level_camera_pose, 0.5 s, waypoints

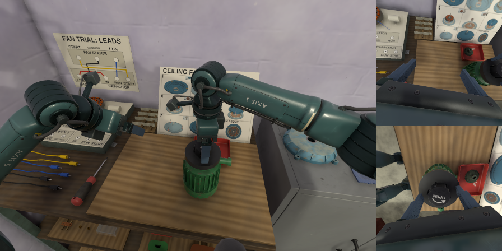R 43 380 358, 0 100 -1, -1 1 100, 80. L -186 329 385, 21 77 60, 94 0 -34, 110. Base. Head 12 40. Camera 577, 0 64 77, 100 0 0
R511595339500600499499501600080 L454582346521577560594500466110 B500500500 E500500

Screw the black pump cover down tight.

R516585337496600507500493600084 L453582346 B499500500
